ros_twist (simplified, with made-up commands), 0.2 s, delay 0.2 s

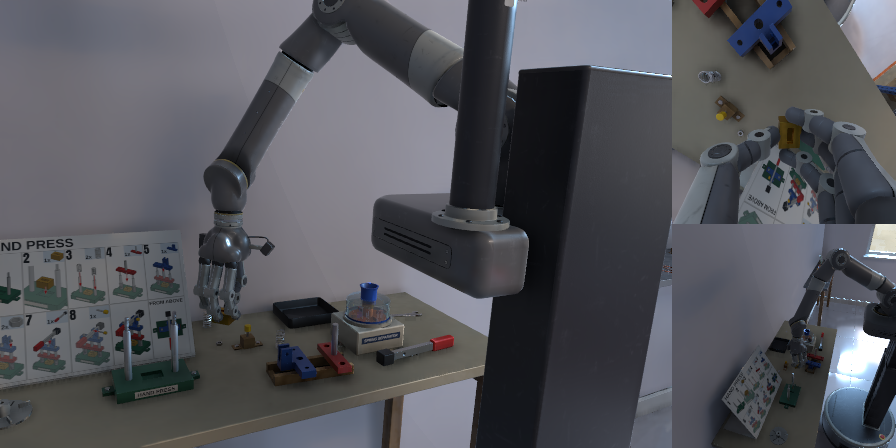R 507 304 146, -4 3 -100, -72 70 5, 23, tips 0 -16 174, 30 10 176, 0 30 179, -30 5 173. Base. Camera -539 572 558, 88 -44 -20, -43 -90 5

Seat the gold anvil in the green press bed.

twist: {linear: {x: -0.138, y: 0.093, z: 0.021}, angular: {x: -0.01, y: 0.03, z: 0.67}}
gripper: {position: 0.008}
thumb: {thumb_x: 0.000, thumb_y: -0.002, thumb_z: 0.006}
index: {index_x: 0.000, index_y: 0.010, index_z: 0.004}
middle: {middle_x: 0.000, middle_y: 0.000, middle_z: 0.000}
ring: {ring_x: 0.000, ring_y: 0.000, ring_z: 0.000}
cmd_vel: {linear: {x: 0.000, y: 0.000}, angular: {z: 0.00}}
